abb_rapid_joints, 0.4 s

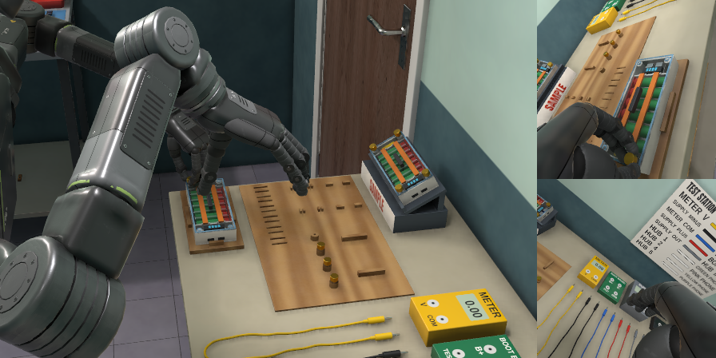R joints 126 56 -76 114 -91 98 -123, 434 -228 358, 0 0 -100, 100 0 0, 96, tips 15 -12 123, 21 106 124, 4 106 125, -13 107 122, -28 104 102. L joints 116 87 -123 123 90 -41 -11, 395 309 51, 0 0 -100, -72 69 0, 6, tips 15 -38 124, 23 -60 125, 6 -59 125, -10 -43 56, -22 -42 51. Torso joints 220. Base. Camera 300 -1028 856, 16 84 -52, 98 -19 0
T_ROB_R: MoveAbsJ [125.8,56.4,-76.4,114.3,-91.0,98.2,-122.6], vmax, fine, tool0;
T_ROB_R: g_MoveTo 96.0;
T_ROB_R: Set_thumb [15.0,-12.0,123.1];
T_ROB_R: Set_index [21.1,105.6,124.2];
T_ROB_R: Set_middle [4.0,106.2,125.3];
T_ROB_R: Set_ring [-12.5,106.7,121.6];
T_ROB_R: Set_little [-28.1,104.4,102.2];
T_ROB_L: MoveAbsJ [115.8,86.9,-123.0,122.6,90.1,-41.5,-11.4], vmax, fine, tool0;
T_ROB_L: g_MoveTo 6.5;
T_ROB_L: Set_thumb [15.0,-37.6,124.1];
T_ROB_L: Set_index [23.4,-59.6,124.8];
T_ROB_L: Set_middle [6.4,-58.6,124.8];
T_ROB_L: Set_ring [-10.5,-43.0,55.9];
T_ROB_L: Set_little [-22.0,-41.9,51.2];
Set_torso [219.5];
Set_base [0.0,0.0,0.0];

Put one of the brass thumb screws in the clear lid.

T_ROB_R: MoveAbsJ [126.2,56.2,-76.2,114.1,-90.7,98.6,-122.7], vmax, fine, tool0;
T_ROB_L: MoveAbsJ [109.2,76.9,-116.0,105.9,124.9,-59.1,-71.0], vmax, fine, tool0;
T_ROB_L: g_MoveTo 0.0;
T_ROB_L: Set_thumb [15.6,-50.1,119.7];
T_ROB_L: Set_index [21.9,-51.5,122.1];
T_ROB_L: Set_middle [5.9,-52.4,122.2];
T_ROB_L: Set_ring [-9.8,-42.7,56.0];
T_ROB_L: Set_little [-21.3,-41.0,51.9];
Set_torso [217.1];
Set_base [-0.1,0.0,0.0];
